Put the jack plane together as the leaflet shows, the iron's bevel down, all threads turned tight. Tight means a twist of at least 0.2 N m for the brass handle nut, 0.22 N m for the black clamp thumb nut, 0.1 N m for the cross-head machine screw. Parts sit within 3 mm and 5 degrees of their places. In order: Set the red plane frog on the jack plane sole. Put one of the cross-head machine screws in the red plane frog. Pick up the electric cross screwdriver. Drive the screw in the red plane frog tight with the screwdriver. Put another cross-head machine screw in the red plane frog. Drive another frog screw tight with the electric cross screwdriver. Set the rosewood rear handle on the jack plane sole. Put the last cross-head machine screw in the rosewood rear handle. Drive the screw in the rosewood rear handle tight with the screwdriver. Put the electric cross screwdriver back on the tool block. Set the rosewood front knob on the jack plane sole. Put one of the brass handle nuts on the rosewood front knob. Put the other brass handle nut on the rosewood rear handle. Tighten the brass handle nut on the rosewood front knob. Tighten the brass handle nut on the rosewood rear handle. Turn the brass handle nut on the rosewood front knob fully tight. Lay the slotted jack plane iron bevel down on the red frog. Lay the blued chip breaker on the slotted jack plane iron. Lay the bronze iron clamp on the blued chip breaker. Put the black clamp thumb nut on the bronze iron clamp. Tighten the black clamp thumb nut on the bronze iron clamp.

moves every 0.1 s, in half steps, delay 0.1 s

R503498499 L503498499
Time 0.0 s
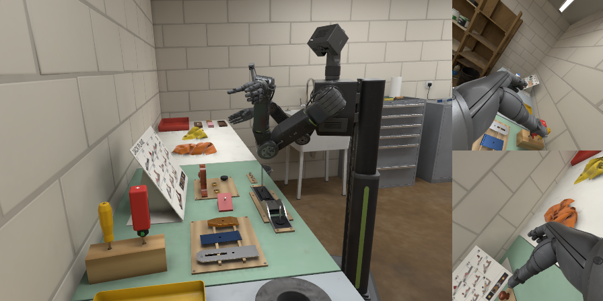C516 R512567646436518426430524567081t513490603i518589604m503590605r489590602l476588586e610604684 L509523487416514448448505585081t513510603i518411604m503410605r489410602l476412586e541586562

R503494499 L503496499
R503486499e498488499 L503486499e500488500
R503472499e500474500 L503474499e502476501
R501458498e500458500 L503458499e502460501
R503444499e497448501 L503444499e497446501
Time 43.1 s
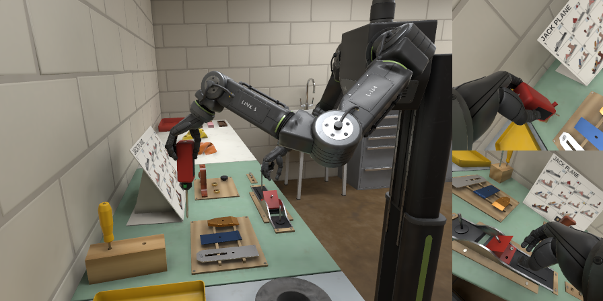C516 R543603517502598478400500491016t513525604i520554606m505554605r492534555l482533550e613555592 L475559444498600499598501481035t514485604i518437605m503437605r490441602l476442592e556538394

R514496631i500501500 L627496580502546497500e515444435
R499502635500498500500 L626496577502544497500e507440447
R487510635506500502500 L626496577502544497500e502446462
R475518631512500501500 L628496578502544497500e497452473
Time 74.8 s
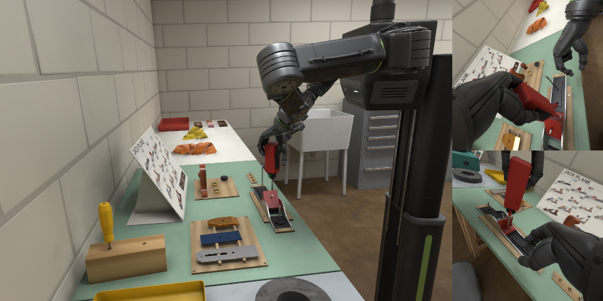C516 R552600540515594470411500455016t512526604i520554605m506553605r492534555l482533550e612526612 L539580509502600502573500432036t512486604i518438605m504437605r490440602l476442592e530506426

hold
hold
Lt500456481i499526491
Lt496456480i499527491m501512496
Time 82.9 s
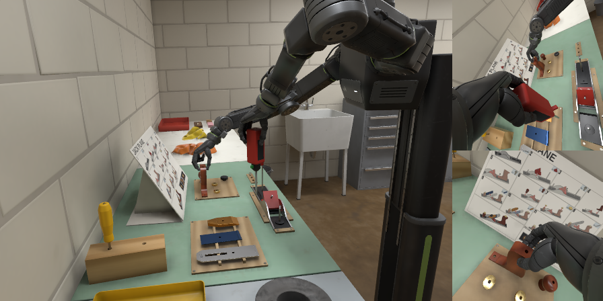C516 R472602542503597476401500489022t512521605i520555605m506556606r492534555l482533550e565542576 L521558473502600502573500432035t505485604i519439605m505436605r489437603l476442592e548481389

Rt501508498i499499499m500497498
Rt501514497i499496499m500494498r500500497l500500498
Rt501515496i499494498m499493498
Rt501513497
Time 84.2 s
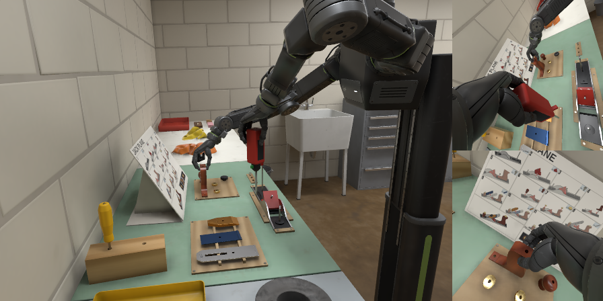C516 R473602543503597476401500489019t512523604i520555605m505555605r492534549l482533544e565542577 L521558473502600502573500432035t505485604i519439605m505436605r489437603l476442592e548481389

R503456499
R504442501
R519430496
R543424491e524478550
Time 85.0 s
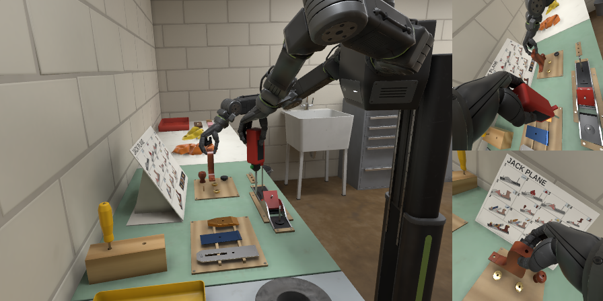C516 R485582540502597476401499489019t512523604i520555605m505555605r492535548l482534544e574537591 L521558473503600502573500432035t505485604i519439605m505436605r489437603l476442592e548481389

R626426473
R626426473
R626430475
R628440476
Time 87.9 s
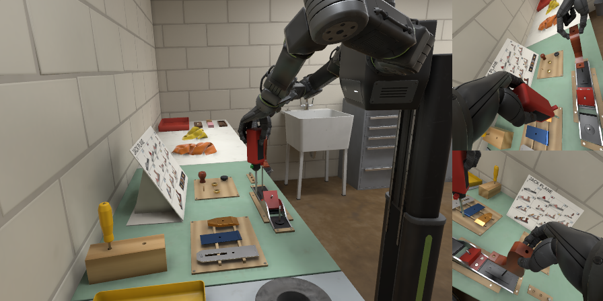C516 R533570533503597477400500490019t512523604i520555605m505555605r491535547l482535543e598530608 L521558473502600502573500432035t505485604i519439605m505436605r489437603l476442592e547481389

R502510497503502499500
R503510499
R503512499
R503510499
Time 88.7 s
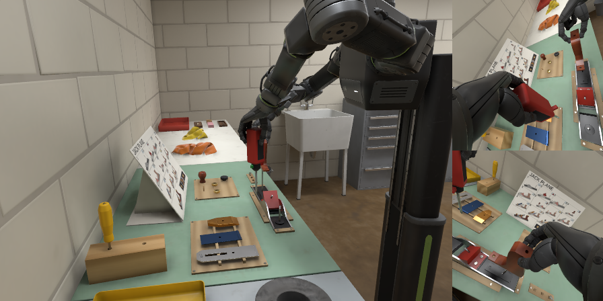C516 R533574533503597478400501491019t512523604i520555605m505555605r491535547l482535543e598532607 L521558473502600502573500432035t505485604i519439605m505436605r489437603l476442592e547481389

hold
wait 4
R503502499
R503508499
R503520499
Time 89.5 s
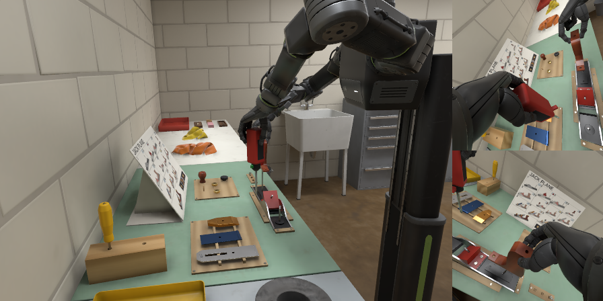C516 R533574533503597478400501491019t512523604i520555605m505555605r491535547l482535543e599532607 L521558473502600502573500432035t505485604i519439605m505436605r489437603l476442592e547481389

R503530499
R503538499t502513497m500492497r500501500
R504544501
R503550499
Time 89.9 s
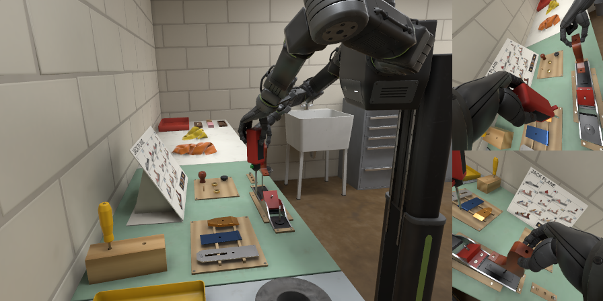C516 R533580533503597478400501491019t512523605i520555605m505555605r491536547l482535543e600534606 L521558473502600502573500432035t505485604i519439605m505436605r489437603l476442592e547481389

R504556501
R503564499
R503568499
R503568499
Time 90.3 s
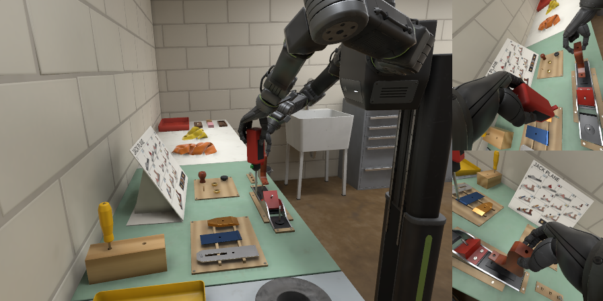C516 R533590533503597478400501491019t512523605i520555605m505555605r491536547l482535543e601538604 L521558473502600502573500432035t505485604i519439605m505436605r489437603l476442592e547481389

R503562499
R503548499e501518488
R503538499e498512492
R503524499
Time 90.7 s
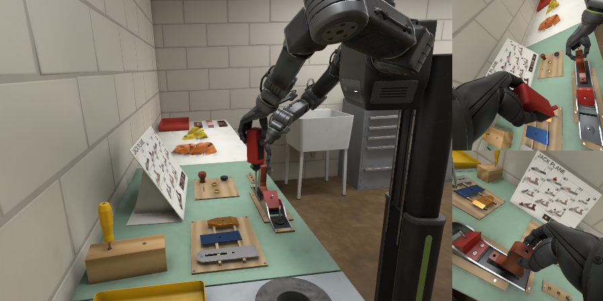C516 R533599533503597478400501491019t512523605i520555605m505555605r491536547l482535543e602541603 L521558473502600502573500432035t505485604i519439605m505436605r489437603l476442592e547481389

R503516499
hold
hold
hold
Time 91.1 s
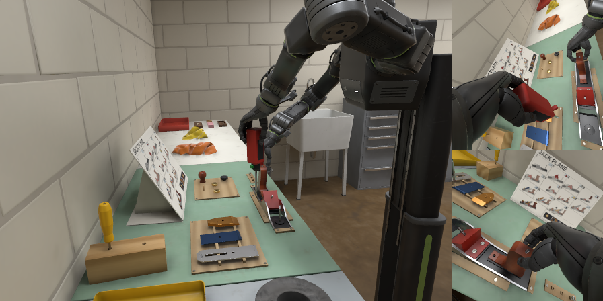C516 R533601533503597478400501491019t512523605i520555605m505555605r491536547l482535543e602542602 L521558473502600502573500432035t505485604i519439605m505436605r489437603l476442592e547481389

hold
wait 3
Rt502524491i499490497m499488494r500500501l500500501
Rt504537481i498483493m499481490
R503500499500498500500t505541477i497480492m499479489
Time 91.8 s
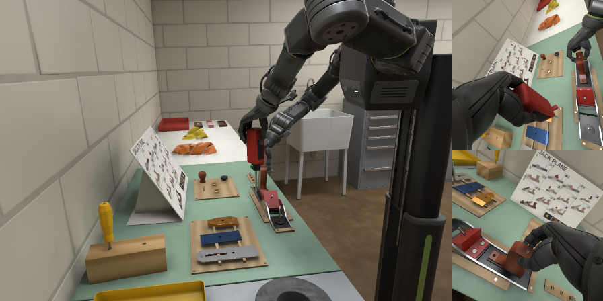C516 R533601533503597478400501491018t512524604i520555605m505554605r491536548l482535543e602542602 L521558473502600502573500432035t505485604i519439605m505436605r489437603l476442592e547481389

R503500499500496500500i497479491m499478488r500500499
R503500499500494500500l500500499
hold
Ri493481492
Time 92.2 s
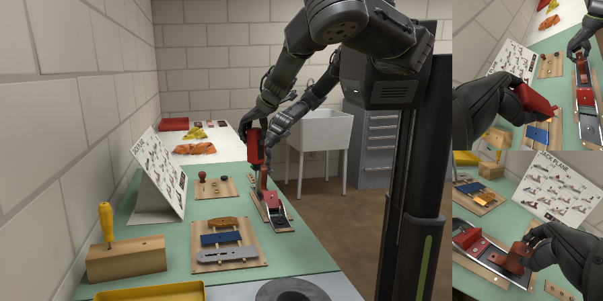C516 R533601533504597478401501489017t511524604i525552604m506555605r491536547l481535543e602541602 L521558473502600502573500432035t505485604i519439605m505436605r489437603l476442592e547481389

Rt505533485i493485495m498482492
R502498501t502512497i498496499m499494498
Rt501499500i503500500m501500500 Lt511457481i498524491m500515495
Rt501499500i502501500m501501500
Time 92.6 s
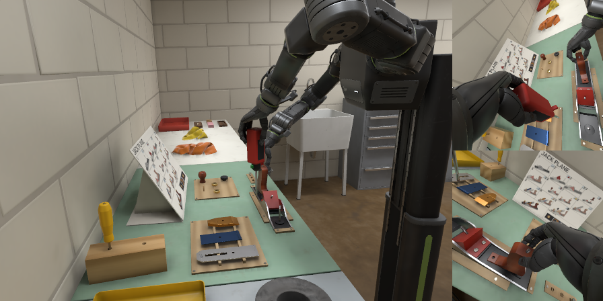C516 R533601533504597478401501488020t510523605i524554605m506556606r491536547l481535543e602541602 L521558473502600502573500432035t506485604i519439605m505436605r489437603l476442592e547481389

R502498501t501499499i502501499m501501499
R503490499t500499499i501502499m500502499
R503480499t500494500i501505500m500505500r500500501l500500501
R503462499502498501500t501489500i499511501m499511500r500500503l500499503
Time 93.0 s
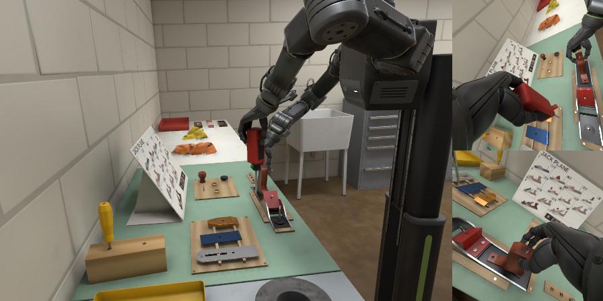C516 R533600533504597478401501488025t511520604i525557604m506559605r491536547l481535543e602541603 L521558473502600502573500432035t507486604i519438605m506437605r489438602l476442592e547481389

R502448504502496501500t501492500i497509501m499508500r500499503
R503444517500488500500t501496500m499504500r500498505l501498504
R503448531500480500500i496501500r500500503l500500503 Lt508457481
R505460549500468500500r500501503
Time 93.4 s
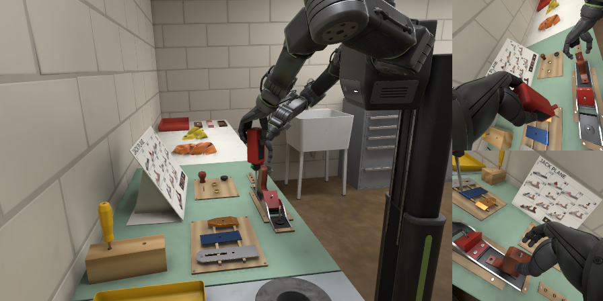C516 R533592535504598479401501483041t512512604i522565605m505566605r492534552l482533547e601535606 L521558473502600502573500432035t507486604i519438605m506437605r489438602l476442592e547481389

R505470564500460500500t501504500i498496500m500498500r500499504l501500503
R503478573500454500500t501510500i499494500m500492500r500499503
R503482577500452500500t500511500m500490500l501499502
R500488578501452503500t500504500i500495500m500495500
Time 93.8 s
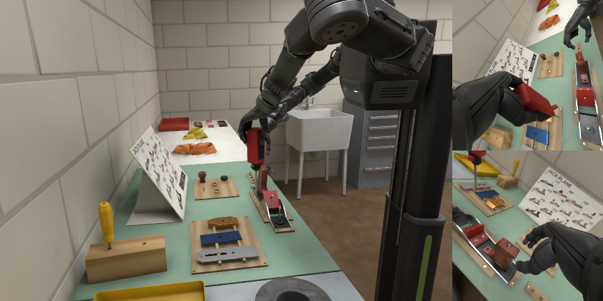C516 R534588545510598481408501460027t513520604i520560605m505560605r492534555l482533550e603523612 L521558473502600502573500432035t507486604i519438605m506437605r489438602l476442592e547481389

R497496578502452504500t500503500i500495500m500496500 Lt507457481r501505499
R492510579503454507500t500502499i500498499m500498499
R487526579504454508500t501515496i499493498m500492497r500500498l500500498
R480544578505454511500t500500501i499500500m500499500r500499500l501500500
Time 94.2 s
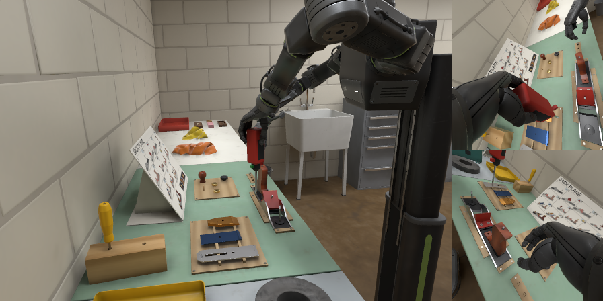C516 R532589558511598485421500438017t513525603i520556604m505555604r492534555l482533550e604518614 L521558473502600502573500432035t505485603i519439605m506437605r490437602l476442592e547481389

R477560579506452512500t501509498i499495499m500496499r500500499l500500499
R474570579508452513500t500494502i500502501m500503502r500500501l500500501
R474576579510452514500t500496501i501501501
R473578581511454515500
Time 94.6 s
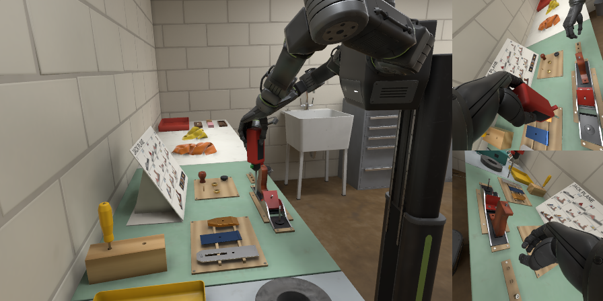C516 R528600571509599491440498420015t513526604i519554605m505554605r492534555l482533550e601524611 L521558473502600502573500432035t505485603i519439605m506437605r490437602l476442592e547481389

R474578579511454515500
R476570573511458512500
R481562562509462511500
R484546547509472508500
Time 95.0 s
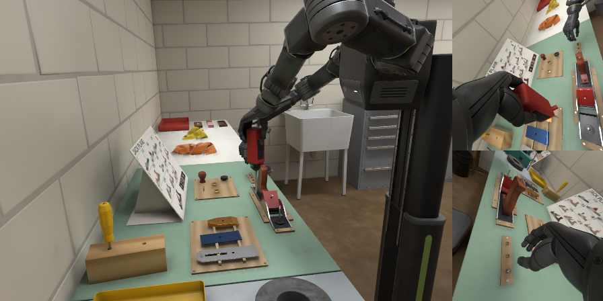C516 R524612584503600497460498408019t513524605i520555605m505555605r492534555l482533550e594533605 L521558473502600502573500432035t505485603i519439605m506437605r490437602l476442592e548481389

R490532532505480506500
R495518518505488503500
hold
hold
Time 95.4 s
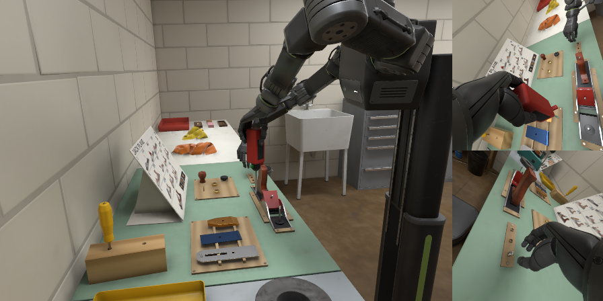C516 R522616588500600499469499405019t513524605i520555605m505555605r492534555l482533550e590536602 L521558473502600502573500432035t505485603i519439605m506437605r490437602l476442592e548481389

hold
hold
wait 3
R511508495
R517518492
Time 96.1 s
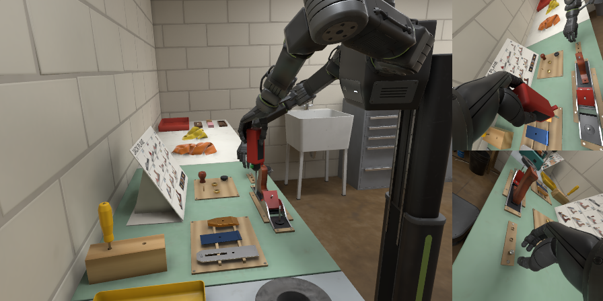C516 R522617588500600500469500405019t513524605i520555605m505555605r492534555l482533550e590536602 L521558473502600502573500432035t505485603i519439605m506437605r490437602l476442592e548481389

R521526490
R518530491
R512528494 Lt510457481
R508526496e491510489
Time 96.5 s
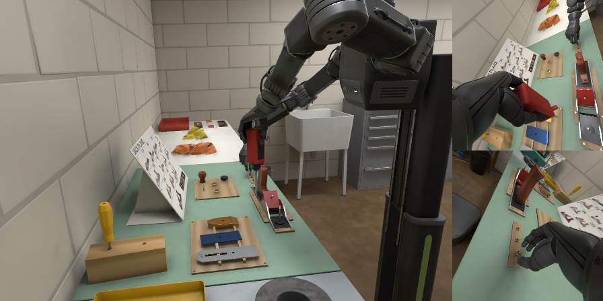C516 R525621587500600500469500405019t513524605i520555605m505555605r492534555l482533550e591538601 L521558473502600502573500432035t505485603i519439605m506437605r490437602l476442592e548481389

R504520498e488506489
R502512497
hold
R503502499
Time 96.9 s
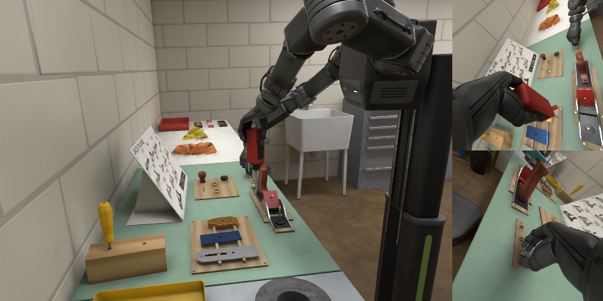C516 R525624587500600500469500405019t513524605i520555605m505555605r492534555l482533550e589539600 L521558473502600502573500432035t505485604i519439605m506437605r490437602l476442592e548481389

R503500499
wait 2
Rt500503500i500497500m500497500
Rt500506500i500494500m500495500
Rm500495500
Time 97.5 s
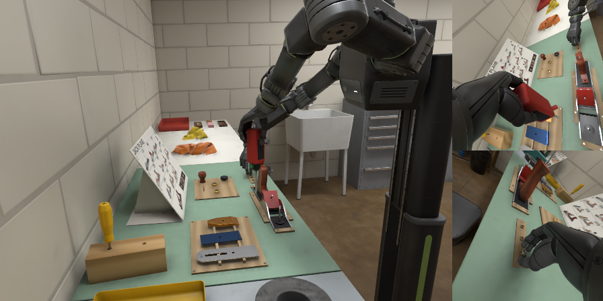C516 R525625587500600500469500405014t513526605i520553606m505553606r492534555l482533550e589539600 L521558473502600502573500432035t505485604i519439605m506437605r490437602l476442592e548481389

Rt500505500i500495500m500495500
Rt500503499i499498499m500498499r500500499l500500499
Rt500501500i500498500m500498500r500500501l501500500
Rt500503499i500498499m500498499r500500499
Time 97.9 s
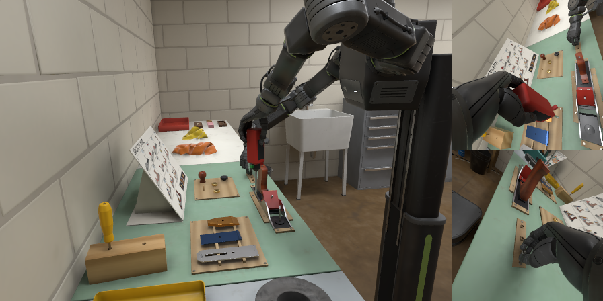C516 R525625587500600500469500405006t513530604i520549605m505549605r492534555l482533550e589539600 L521558473502600502573500432035t505485604i519439605m506437605r490437602l476442592e548481389

Rr500500499l500500499
Rr500500498
Rr500500498l500500498
hold
hold
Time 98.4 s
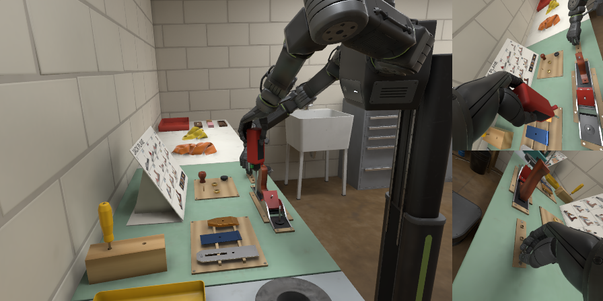C516 R525625587500600500469500405005t513531604i520548605m505548605r492534553l482533548e589539600 L521558473502600502573500432035t505485604i519439605m506437605r490437602l476442592e548481389

R501494498
R502488497
R505476496501498503500
R510466490501496503500
R525454471500488500500
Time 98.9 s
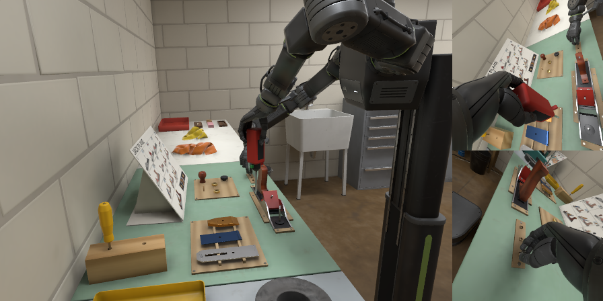C516 R525623587500600500469500405005t513531604i520548605m505548605r492534553l482533548e591537601 L521558473502600502573500432035t505485604i519439605m506437605r490437602l476442592e548481389

R542446449500478500500
R561440425500468500500
R574436407500462500500
R579434399498458499500
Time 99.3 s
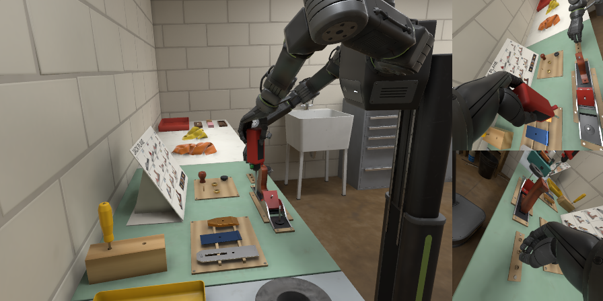C516 R531614579499600501481501402005t513531604i520548605m505548605r492534553l482533548e597531607 L521558473502600502573500432035t506485604i519439605m506437605r490437602l476442592e548481389

R580434395498454499500
R573440397498452499500
R564446401499452497500
R549456408499452497500
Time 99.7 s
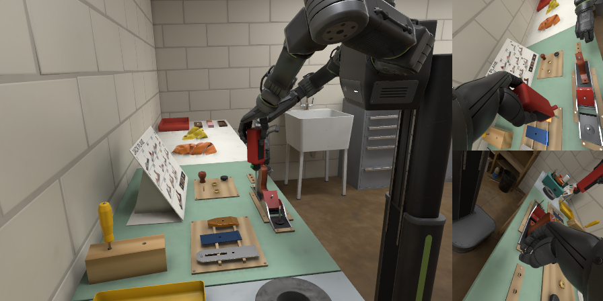C516 R543605563499600501505501400005t513531604i520548605m505548605r492534553l482533548e600526610 L521558473502600502573500432035t506485604i519439605m506437605r490437602l476442592e547481389

R540466411501450496500e464510485
R527474414501450496500
R521478417502450494500
R517482419502450494500
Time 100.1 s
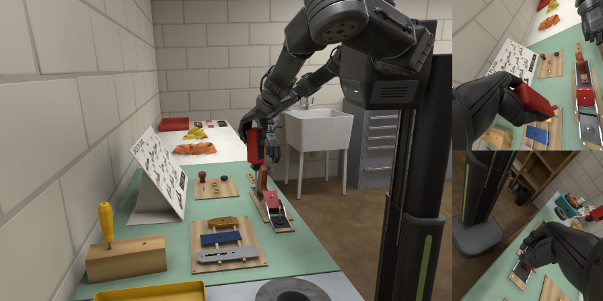C516 R549599549500600502532501405005t513531604i520548605m505548605r492534553l482533548e594528607 L521558473502600502573500432035t506485604i519439605m506437605r490437602l476442592e547481389

R514484420502448494500e429526458
R509488424501448496500e420514454
R503492425502448497500e409502449
R497496430502450497500e403494443
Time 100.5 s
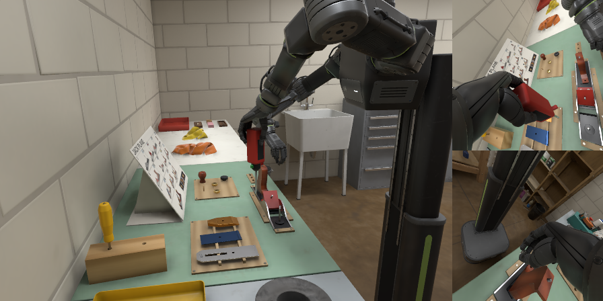C516 R551597537503600503557501418005t513531604i520548605m505548605r492534553l482533548e583531601 L521558473502600502573500432035t506485604i519439605m506437605r490437602l476442592e547481389

R490502433502450497500e399488435
R485506437502450497500e397482427
R480510438504450498500e399478418
R476514440504452498500e406480411
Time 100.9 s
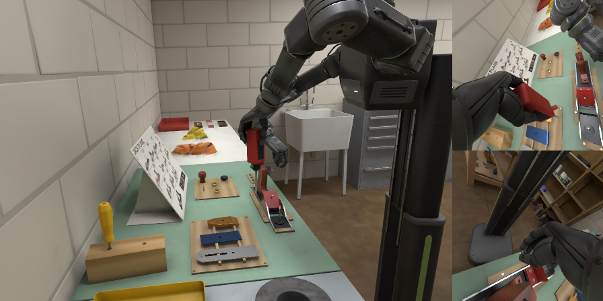C516 R549598526504600505577500437005t513531604i520548605m505548605r492534553l482533548e567529590 L521558473502600502573500432035t506485604i519439605m506437605r490437602l476442592e547481389

R470520445504456498500e415484405
R452538460503466499500e424486402
R435556475503478499500e436486403
R436568490502488501500e449492409
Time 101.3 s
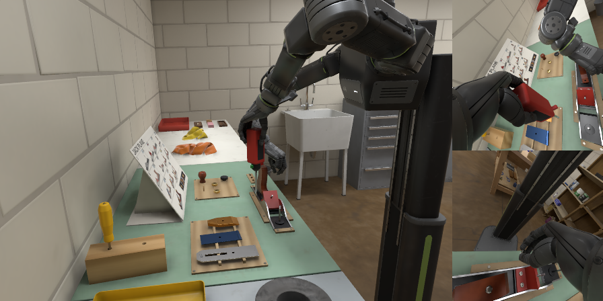C516 R543602518504600508590500456005t513531604i520548605m505548605r492534553l482533548e554527575 L521558473502600502573500432035t506485604i519439605m506437605r490437602l476442592e548481389

R448570501e465498425
R468564507e478506441
R485558511e491514460
R496542509
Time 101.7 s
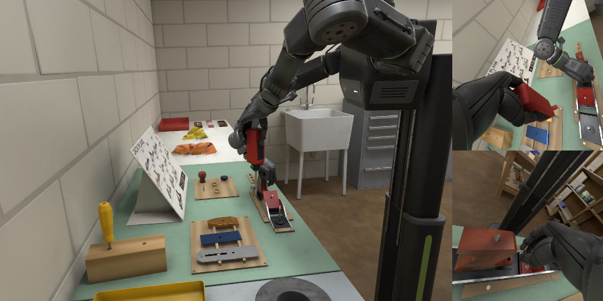C516 R535613517504600508591500460005t513531604i520548605m505548605r492534553l482533548e550527565 L520558473502600502573500432035t506485604i519439605m506437605r490437602l476442592e548481389

R500530507
R502516504
hold
hold
